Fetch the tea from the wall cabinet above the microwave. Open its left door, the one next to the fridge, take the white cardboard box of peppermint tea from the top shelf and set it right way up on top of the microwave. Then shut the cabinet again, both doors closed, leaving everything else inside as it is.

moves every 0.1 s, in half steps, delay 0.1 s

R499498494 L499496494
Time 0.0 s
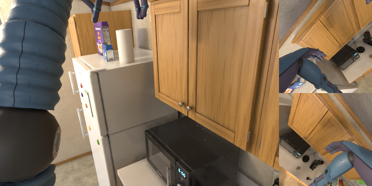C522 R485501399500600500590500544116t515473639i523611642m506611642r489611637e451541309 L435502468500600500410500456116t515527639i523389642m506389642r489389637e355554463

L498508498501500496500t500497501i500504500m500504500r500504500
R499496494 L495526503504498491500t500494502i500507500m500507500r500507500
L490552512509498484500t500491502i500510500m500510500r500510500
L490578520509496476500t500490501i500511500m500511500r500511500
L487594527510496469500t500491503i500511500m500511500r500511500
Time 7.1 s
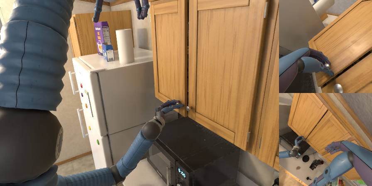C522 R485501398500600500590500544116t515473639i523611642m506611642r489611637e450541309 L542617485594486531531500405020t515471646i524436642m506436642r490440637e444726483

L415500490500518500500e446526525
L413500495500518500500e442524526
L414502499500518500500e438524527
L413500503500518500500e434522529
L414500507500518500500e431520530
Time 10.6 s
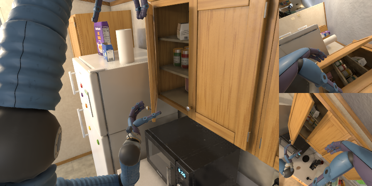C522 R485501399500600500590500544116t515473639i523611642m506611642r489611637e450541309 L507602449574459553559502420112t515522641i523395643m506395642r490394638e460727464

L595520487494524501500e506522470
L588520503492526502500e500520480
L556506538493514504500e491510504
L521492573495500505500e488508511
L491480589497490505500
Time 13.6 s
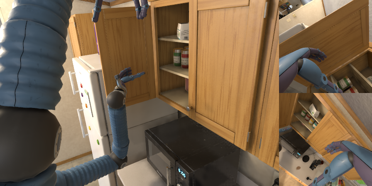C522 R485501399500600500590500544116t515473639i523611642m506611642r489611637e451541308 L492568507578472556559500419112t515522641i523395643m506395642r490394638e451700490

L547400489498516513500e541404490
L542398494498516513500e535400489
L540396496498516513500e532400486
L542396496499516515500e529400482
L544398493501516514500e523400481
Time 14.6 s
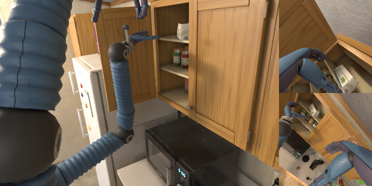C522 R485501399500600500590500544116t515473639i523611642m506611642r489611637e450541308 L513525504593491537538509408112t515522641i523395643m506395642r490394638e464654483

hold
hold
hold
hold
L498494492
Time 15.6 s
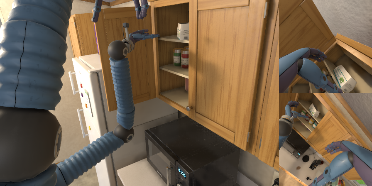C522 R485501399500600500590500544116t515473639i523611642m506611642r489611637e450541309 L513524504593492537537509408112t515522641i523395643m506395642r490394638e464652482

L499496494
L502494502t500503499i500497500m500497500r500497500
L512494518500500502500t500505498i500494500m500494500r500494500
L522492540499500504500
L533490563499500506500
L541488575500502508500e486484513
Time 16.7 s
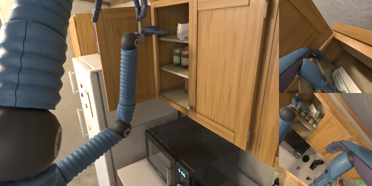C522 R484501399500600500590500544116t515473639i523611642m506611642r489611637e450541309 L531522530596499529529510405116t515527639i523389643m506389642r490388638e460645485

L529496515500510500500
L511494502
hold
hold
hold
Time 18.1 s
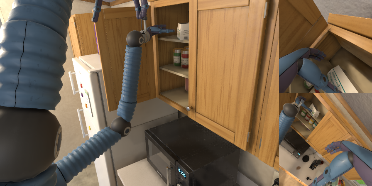C522 R485501399500600500590500544116t515473639i523611642m506611642r489611637e450541309 L538522534598500522522510403116t515527639i523389643m506389642r490388638e461643484

L537496491
L544496485
L542496486
L540496486
L538496486
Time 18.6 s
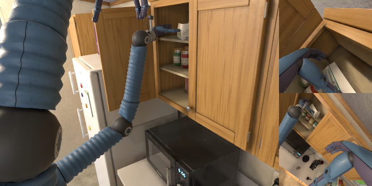C522 R485501399500600500590500544116t515473639i523611642m506611642r489611637e450541308 L548522533598500521521510403116t515527639i523389643m506389642r490388638e464640480

L539496490
L537496493
L540496494
L540496496
L541496500502500500500
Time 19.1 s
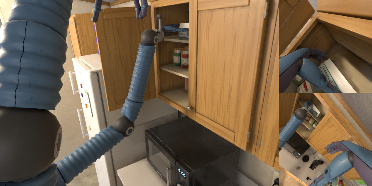C522 R484501399500600500590500544116t515473639i523611642m506611642r489611637e450541309 L559522532598500521521510403116t515527639i523389643m506389642r490388638e466636475

L537496503502502500500e501484494
L524496506500510500500e495486503
L508494511500518498500t500499501
L497496515500522498500
L493496514500524500500t500500501
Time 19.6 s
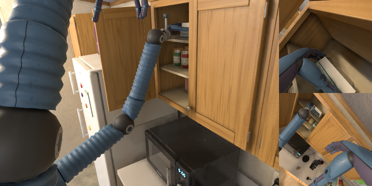C522 R485501399500600500590500544116t515473639i523611642m506611642r489611637e450541309 L567522534599500512512510401116t515527639i523389643m506389642r490388638e465634476

L492494512500526500500
L494496509502526500500
L496496511502526500500
L496494513500524500500
L496496511500524500500
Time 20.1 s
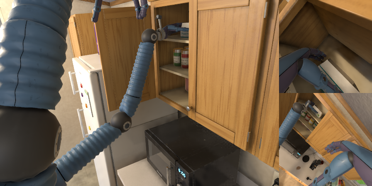C522 R485501399500600500590500544116t515473639i523611642m506611642r489611637e450541308 L566522537599500488488511401116t515527639i523389643m506389642r490388638e461630479

L497496505500522500500
L502496491500514500500
L505494475500506500500
L490496461500500500500
L471496455500496500500
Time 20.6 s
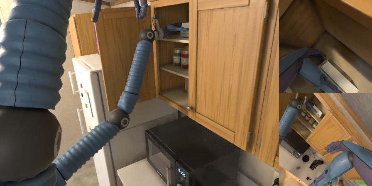C522 R484501399500600500590500544116t515473639i523611642m506611642r489611637e450541308 L566522537597500475475511404116t515527639i523389643m506389642r490388638e460628479

L458496453500492500500
L456494452500490500500
L459496447500488500500
L464496444500488500500m500501500e507534503
L471496447500490500500m500502500
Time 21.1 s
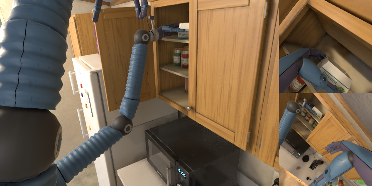C522 R484501399500600500590500544116t515473639i523611642m506611642r489611637e450541308 L556522524599499484484510402116t515527639i523389643m506388642r490388638e464640480

L477496454500492502500
L486496470
hold
L497496496
Lm499500500
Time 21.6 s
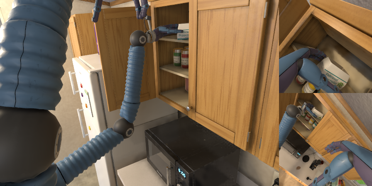C522 R485501399500600500590500544116t515473639i523611642m506611642r489611637e450541309 L552522517599500489489510401116t515527639i523389643m506390642r490388638e465642479

Lm500499500
hold
hold
L499494494
hold
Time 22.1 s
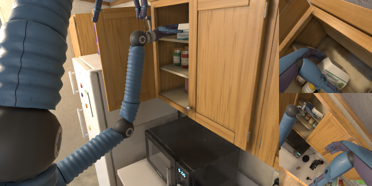C522 R485501399500600500590500544116t515473639i523611642m506611642r489611637e450541308 L552522517599500489489510401116t515527639i523389643m506389642r490388638e465642479

hold
L497496496
hold
hold
hold
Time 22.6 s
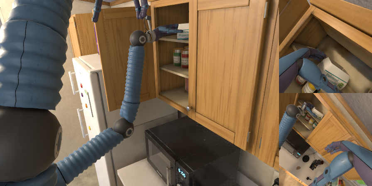C522 R485501399500600500590500544116t515473639i523611642m506611642r489611637e450541309 L552522518599500489489510401116t515527639i523389643m506389642r490388638e465642479

hold
hold
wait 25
L503494504504502499500t500490503i500504500m500504500r500504500
L510494510508506498500t500489503i500505500m500505500r500505500
L522496510510510498500
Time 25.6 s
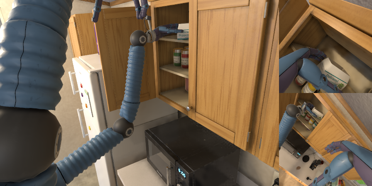C522 R485501399500600500590500544116t515473639i523611642m506611642r489611637e450541308 L553522519599500487487513402112t515519641i523393643m506392642r490392638e464642480

L532498506512512498500t500495500i500504500m500505500r500505500
L535496499510512498500t500497500i500504500m500505500r500505500
L530496496508508498500t500497500i500504500m500505500
L517496493505504497500t499498503i500504500m500505500r500505500
Lt499497501i500504500m500505500r500505500
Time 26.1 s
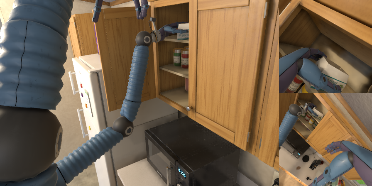C522 R485501399500600500590500544116t515473639i523611642m506611642r489611637e450541308 L561522520598500478479521405100t515514642i523398643m506399642r490398638e464641479

L497496496500500500500t500498502i500504500m500505500r500505500
L497496496i500504500m500505500r500505500
Lt500495498i500504500m500505500r500505500
Li500504500m500505500r500505500
Li500504500m500505500r500505500
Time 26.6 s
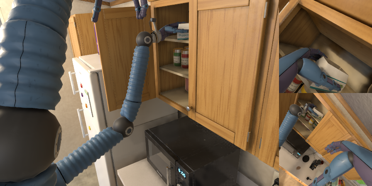C522 R484501399500600500590500544116t515473639i523611642m506611642r489611637e450541308 L560522520598500478479521405087t515508644i523404642m506406642r490406638e464641479

Lt500501499i500504500m500505500r500505500
Li500504500m500505500r500505500
Lt500499498i500504500m500505500r500505500
Lt501495498i500505500m500505500r500505500
Lt500501500i500505500m500505500r500505500
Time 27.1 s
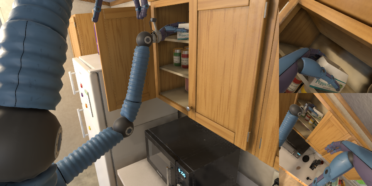C522 R485501399500600500590500544116t515473639i523611642m506611642r489611637e450541308 L561522520598500478479521405079t515507642i523411642m506415642r490414638e464641479

Lt500503500i500505500m500505500r500505500
Lt500497501i500501500m500501500
Lt500490502i500501500
Lt500484503i499503499m500500499
Li499506499m500503499r500503499
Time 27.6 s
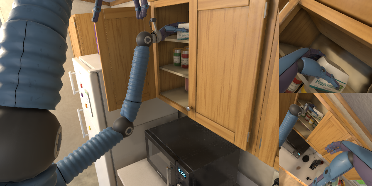C522 R485501399500600500590500544116t515473639i523611642m506611642r489611637e450541308 L561522520598500478479521405074t515504643i523413642m506416642r490417638e464641479

Lt500490502i499507499m500504499
Lt500492502m500505499
L497494496
L495482493
L488472490
L478466480500492500500
L466466472500484500500
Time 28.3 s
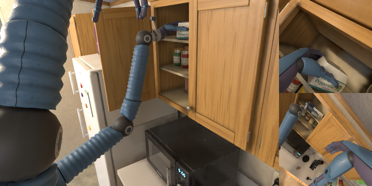C522 R485501399500600500590500544116t515473639i523611642m506611642r489611637e450541308 L559519520598500479479521404069t515501644i522416642m506418642r490418637e464638479

L460474465502478500500t500493501r500504500
L460486465500476500500
L470494471500478500500
L480494480500484500500
L490496490i501504500
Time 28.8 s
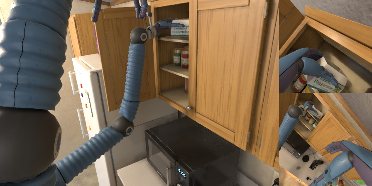C522 R485501399500600500590500544116t515473639i523611642m506611642r489611637e450541309 L550516514600500498498521402069t515501643i522416642m506418642r489418637e465639478

hold
Lt500493501
hold
hold
L498494492t500490502i500506500m500505500
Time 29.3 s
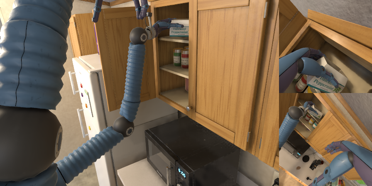C522 R485501399500600500590500544116t515473639i523611642m506611642r489611637e450541309 L550516514600500500500521402070t515502643i523416642m506418642r489418637e465639478

L500494492
L500496492
hold
hold
L497494495
